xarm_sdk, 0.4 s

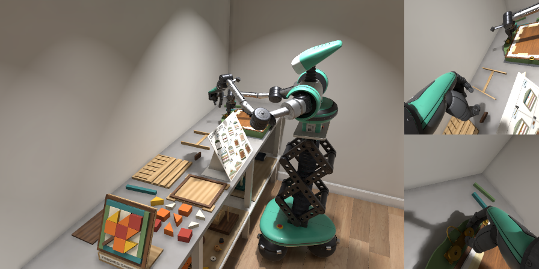R 652 -311 74, 0 1 -100, 30 -96 -1, 17, tips 14 30 124, 23 63 125, 6 63 125, -10 41 57, -21 41 51. L 532 237 350, 0 0 -100, -82 57 0, 20, tips 15 -22 124, 15 -71 125, 6 -43 74, -10 -41 66, -21 -39 60. Base. Camera -193 2071 1089, 37 -82 -43, -91 -41 0
right.set_servo_cartesian([651.9, -310.7, 74.0, -179.3, -0.5, 17.2])
right.set_gripper_position(154)
right.move_thumb(13.7, 30.4, 123.9)
right.move_index(23.5, 63.0, 125.2)
right.move_middle(6.1, 62.7, 124.8)
right.move_ring(-9.7, 41.2, 57.0)
right.move_little(-21.5, 41.1, 51.4)
left.set_servo_cartesian([532.1, 237.2, 349.7, -180.0, 0.0, -124.6])
left.set_gripper_position(176)
left.move_thumb(15.2, -22.5, 124.3)
left.move_index(14.9, -71.2, 125.5)
left.move_middle(6.4, -43.4, 74.0)
left.move_ring(-9.9, -40.5, 65.7)
left.move_little(-21.0, -38.7, 60.0)
base.move(0.0, 0.0, 0.0)

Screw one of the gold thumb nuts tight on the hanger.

right.set_servo_cartesian([651.7, -310.8, 74.4, -179.6, -0.2, 28.5])
right.set_gripper_position(192)
right.move_thumb(13.4, 28.1, 124.1)
right.move_index(23.6, 65.4, 125.4)
right.move_middle(6.1, 65.1, 125.3)
right.move_ring(-9.8, 41.1, 57.1)
right.move_little(-21.4, 41.0, 52.6)
left.set_servo_cartesian([532.2, 237.0, 349.7, -180.0, -0.1, -124.6])
left.set_gripper_position(173)
left.move_thumb(15.4, -22.8, 124.3)
left.move_index(14.8, -71.6, 125.5)
left.move_middle(6.4, -43.5, 74.2)
left.move_ring(-10.0, -40.6, 65.0)
left.move_little(-20.7, -38.6, 60.0)
